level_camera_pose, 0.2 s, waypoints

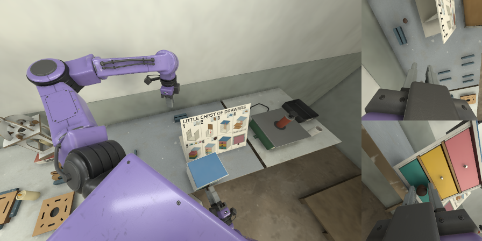R 153 738 72, -36 0 93, 29 -95 11, 31. L -51 445 427, 0 100 1, -21 1 -98, 24. Base. Camera 771, 0 81 58, 100 0 0
R538685268464500593529405511031 L487611357500600501479501402024 B500500500

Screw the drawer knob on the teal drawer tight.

R538685268464500593471405489031
